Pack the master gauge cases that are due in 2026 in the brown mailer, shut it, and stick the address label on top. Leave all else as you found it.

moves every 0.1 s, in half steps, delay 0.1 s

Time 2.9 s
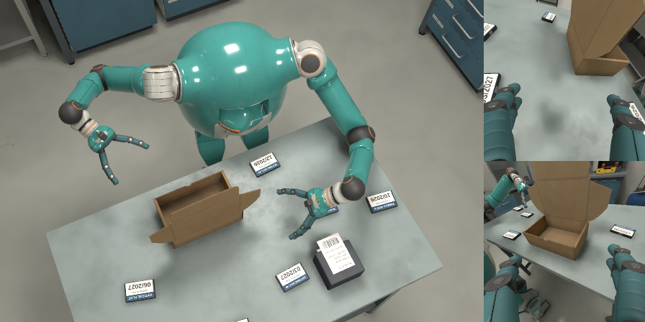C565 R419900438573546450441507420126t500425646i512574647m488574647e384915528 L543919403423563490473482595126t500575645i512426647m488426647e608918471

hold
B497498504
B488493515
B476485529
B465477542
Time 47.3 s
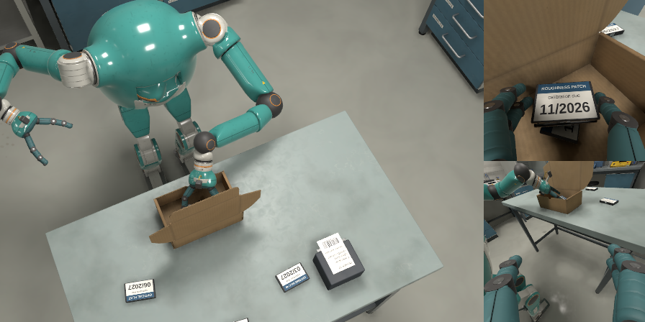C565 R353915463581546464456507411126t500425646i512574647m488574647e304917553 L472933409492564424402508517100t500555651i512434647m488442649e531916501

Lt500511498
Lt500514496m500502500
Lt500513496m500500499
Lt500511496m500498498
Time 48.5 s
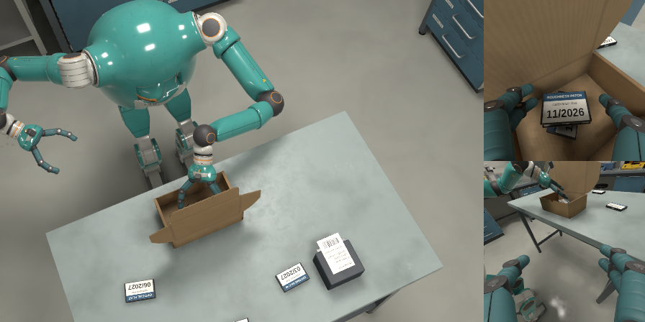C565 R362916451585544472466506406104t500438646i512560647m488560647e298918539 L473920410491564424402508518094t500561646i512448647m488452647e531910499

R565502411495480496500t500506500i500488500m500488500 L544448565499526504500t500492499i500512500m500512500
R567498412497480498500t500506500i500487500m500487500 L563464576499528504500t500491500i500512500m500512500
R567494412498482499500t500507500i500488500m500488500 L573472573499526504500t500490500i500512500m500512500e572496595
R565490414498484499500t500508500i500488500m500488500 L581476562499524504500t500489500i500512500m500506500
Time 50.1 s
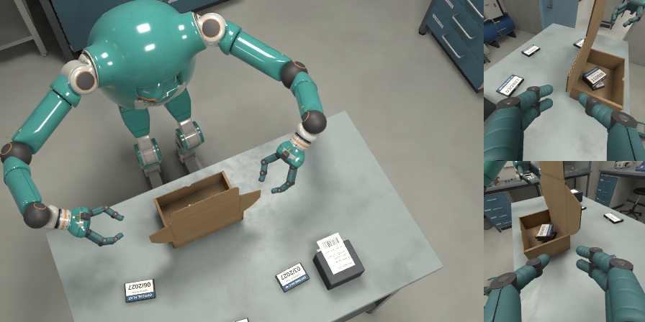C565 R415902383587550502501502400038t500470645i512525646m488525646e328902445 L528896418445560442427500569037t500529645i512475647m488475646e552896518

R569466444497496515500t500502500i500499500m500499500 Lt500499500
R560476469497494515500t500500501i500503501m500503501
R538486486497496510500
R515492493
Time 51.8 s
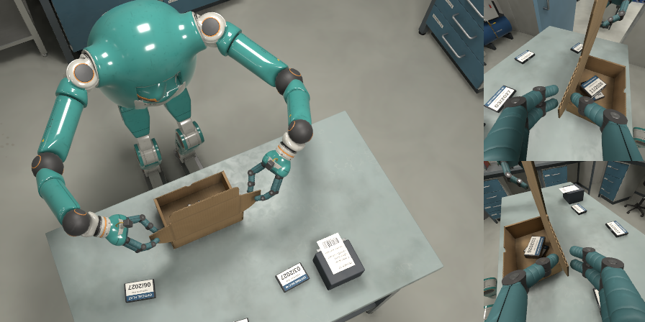C565 R442896377580560504504500400015t500483645i512515647m488515647e357894430 L516896411445560442428500569016t500517645i512484647m488484647e546895510

Rt500505500i500494500m500494500 L497500498t500495500i500506500m500505500
Rt500505500i500494500m500494500 L500500500t500495500i500506500m500505500
R498500499500504500500t500505500i500494499m500497499 Lt500495500i500506500m500505500
R499502502500516500500t500502499i500498499m500497498 L499504502500488500500t500500499i500506500m500503500
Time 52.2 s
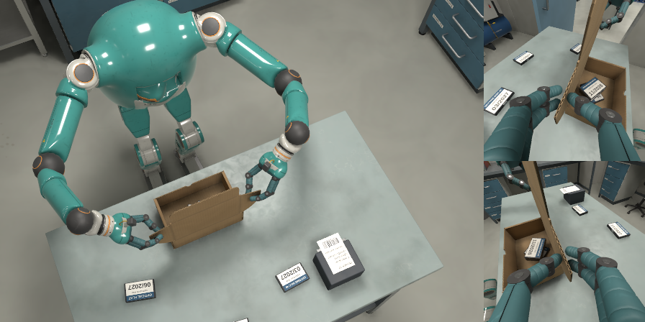C565 R444896378580560504504500400004t500489646i512509647m488510647e358894430 L514896410445560443428500569005t500512646i512490647m488489647e546895510

R498506503500526500500t500504497i500498498m500494497 L498506503500474500500t500498499i500502499m500503499
R497506508499532502500t500507496i500496497m500491496 L495506506500466500500t500495497i500502498m500505497
R497504510500534503500 L494504508500466500500t500491496i500504497m500507496
R497504515500534500500t500508497i500497499 L489502512500468500500
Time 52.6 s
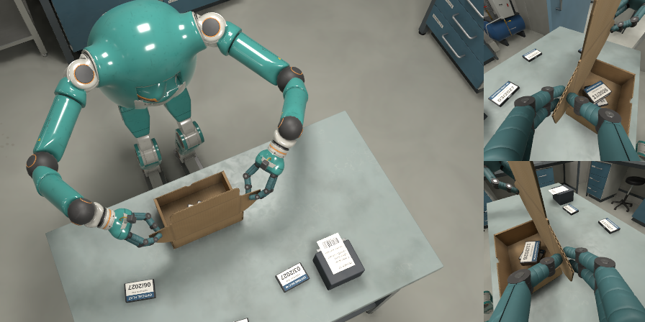C565 R444896378579560489487500401001t500489645i512505645m488510647e351896432 L514896410455560434417500556002t500511645i512494646m488489647e549897514

R497504520501532498500 L485502514498468499500t500493497m500508496
R501504526501528498500 L481500516497470500500m500509497
R504502528500526497500t500507497m500490496e473486510 L474500516498474503500t500494498m500510496
R509502531500524497500 L468498514498476503500m500511496
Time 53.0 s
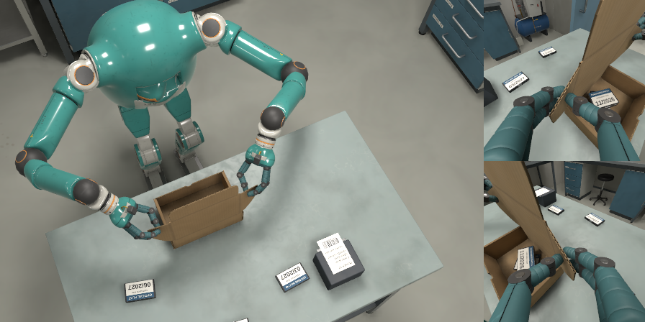C565 R443897382575559471464500407000t500491645i512505645m488511647e343895435 L511897413472560425406501535000t500509644i512495645m488488647e552896519

R514502535500522497500 L463498513496480502500
R518504536500518497500t500504499i500495498m500488496 L461500509496482502500t500497499i500506497
R520504534500516497500i500493497m500491497 L460502508499484502500i500508497m500507498
R521506533500514497500 L461502506499486502500
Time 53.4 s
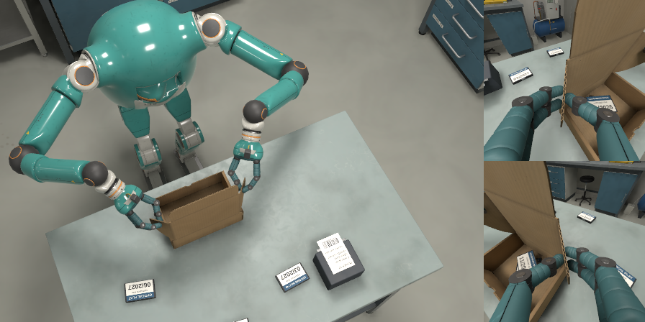C565 R444897389570558458449499414000t500492644i512507646m488508646e339893437 L505897416485557420402500519000t500508644i512492646m488492646e552897519

R522506528500514497500t500505498m500496499 L463504503497488500500t500495498i500508497m500503499
R518508526500512500500t500506497i500493497m500497499 L465506504497490500500
R515508523500508500500 L469506505500494500500m500501499
R511508515m500499499 L477506501502498501500
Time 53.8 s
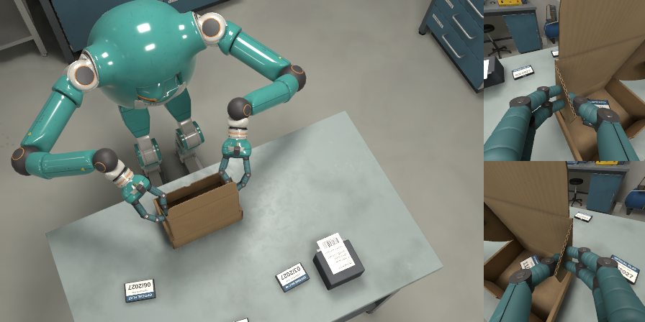C565 R447897394566556450439500420001t500490645i512510646m488506646e341894436 L499897418494556417400500507001t500509645i512488647m488494646e549897515

hold
hold
hold
R503510512501498498500 L485508504500504500500
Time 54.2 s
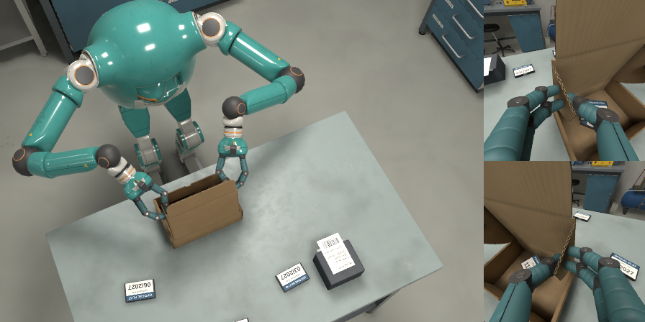C565 R448898396565555448437500422002t500491645i512512647m488507646e341894436 L498898419496555417400500504003t500509645i512485647m488492646e549898514

R499516524500500497500 L479514515497502500500
R497522528498498499500 L477520521t500496498i500515495m500501500
R496524526498498499500 L479524522497504500500
R494530528500498497500 L479530522497504500500
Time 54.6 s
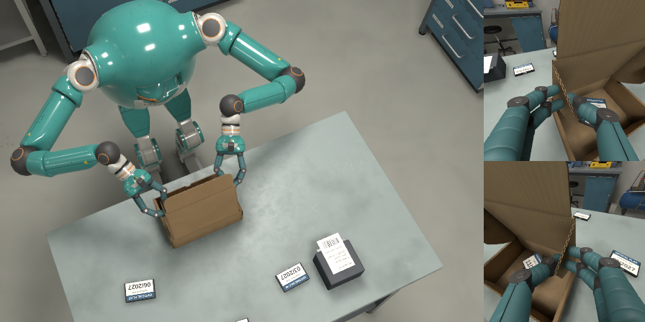C565 R447900399565553446436500423002t500491645i512513647m488507646e339895437 L496899422497553415400500503003t500509645i512485648m488492646e549899516

R493536530500496497500t500505498i500487496m500498500 L479536522497506500500
R493540527498494499500 L482540521
R494542525498494499500 L483542520499508502500
R496540519500494497500e475512517 L487542515497508500500
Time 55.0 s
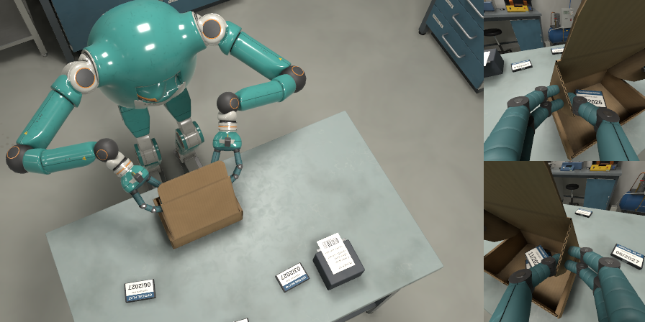C565 R444906405567550445437500422002t500491645i512513647m488507646e334899440 L493906428497550414400500504003t500509645i512485648m488492646e551904520

R497538515500492497500 L489540512500508500500t500493497i500513496m500505498e500532520
R497534510500492500500 L490536507500508500500e501526516
R499532509500492500500 L492532504500508500500e503520517
R500526507500492500500t500506497i500486495m500499500 L495526504502508501500
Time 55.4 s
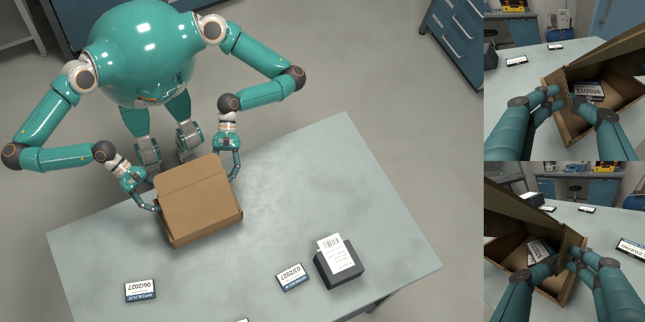C565 R442913409570548447439500420003t500490645i512513647m488507646e328901444 L492913432493548412400500507002t500509645i512485647m488493646e552910525

R499520504 L497520500503508500500
R500514503502494501500 L498516499
R504508501
hold
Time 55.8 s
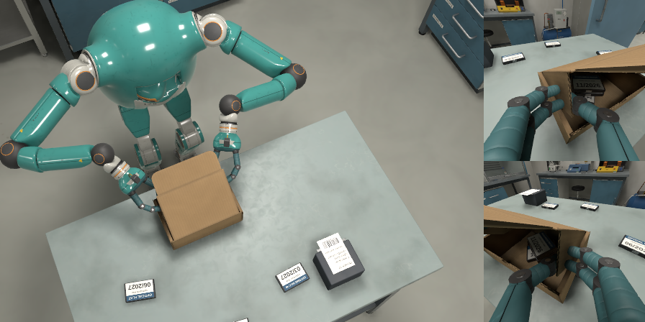C565 R441917410571548449442500419003t500490645i512512647m488507647e326902446 L492917433491548413401500511002t500509645i512486647m488493646e553912528

hold
Rt500504498i500492497m500500499 Lt500496498i500507498m500502499
Rt500501500i500499500m500500499 Lt500499500i500501500m500501500
Rt500499500i500501500m500501500 L496504495t500501500i500499500m500499500
Rt500497500i500502500m500503500 Lt500503500i500497500m500497500
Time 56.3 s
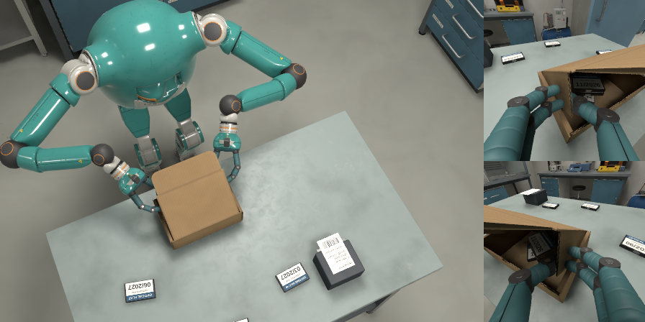C565 R441917410572548449442500418004t500489646i512513647m488507646e326902446 L492917433491548413401500511004t500510645i512485647m488493646e553912528

Rt500496500i500503500m500504501 Lt500504500i500496500m500496500
Rt500493500i500506500m500509500 Lt500507500i500494500m500492500
Rt500492500i500509500m500511500 Lt500509500i500492499m500488500
Ri500508500m500510500 Lm500488500
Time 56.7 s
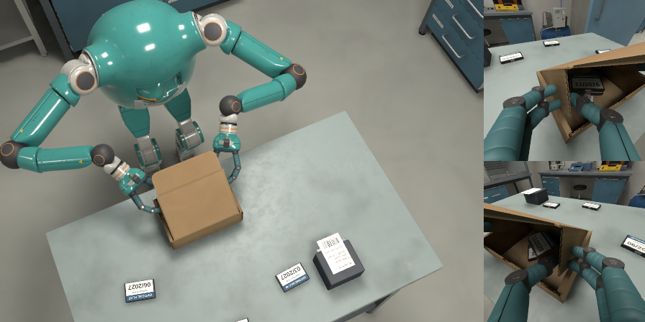C565 R442918410572548450443500418015t500484646i512518647m488513647e326902446 L491917433490549413401500512014t500515645i512480647m488487646e553912528

Rm500506500 Li500497499m500493500
Ri500501500m500502500 L500500500t500502500i500501500m500498501
Ri500497500 Li500504500m500501501
Ri500496500
R493496502 L502496507m500502500
